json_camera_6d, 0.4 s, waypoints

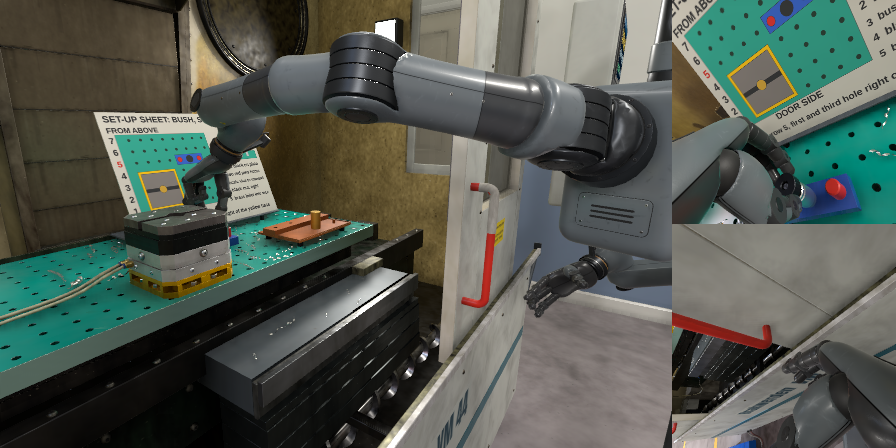R 499 156 893, -56 28 -78, -65 43 63, 96, tips 17 -13 122, 29 106 123, 6 107 125, -18 107 121. L -271 -22 849, 1 97 23, 95 6 -30, 20, tips 17 -29 123, 25 -65 124, 6 -65 123, -13 -40 58. Base. Camera 1216, -1 -97 -25
{"right": {"position": [0.499, 0.156, 0.893], "rotation": [-0.507, -0.860, 0.057, -0.651, 0.425, 0.629], "gripper": 0.096, "thumb": [0.017, -0.013, 0.122], "index": [0.029, 0.106, 0.123], "middle": [0.006, 0.107, 0.125], "ring": [-0.018, 0.107, 0.121]}, "left": {"position": [-0.271, -0.022, 0.849], "rotation": [0.308, -0.226, 0.924, 0.951, 0.064, -0.302], "gripper": 0.020, "thumb": [0.017, -0.029, 0.123], "index": [0.025, -0.065, 0.124], "middle": [0.006, -0.065, 0.123], "ring": [-0.013, -0.040, 0.058]}, "base": [0.000, 0.000, 0.000]}

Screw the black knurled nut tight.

{"right": {"position": [0.499, 0.157, 0.893], "rotation": [-0.506, -0.861, 0.055, -0.652, 0.423, 0.630], "gripper": 0.096, "thumb": [0.017, -0.013, 0.122], "index": [0.029, 0.106, 0.124], "middle": [0.006, 0.107, 0.125], "ring": [-0.018, 0.107, 0.121]}, "left": {"position": [-0.272, -0.022, 0.848], "rotation": [0.435, -0.222, 0.873, 0.901, 0.099, -0.423], "gripper": 0.005, "thumb": [0.018, -0.043, 0.119], "index": [0.024, -0.057, 0.122], "middle": [0.006, -0.060, 0.121], "ring": [-0.013, -0.041, 0.057]}, "base": [0.000, 0.000, 0.000]}
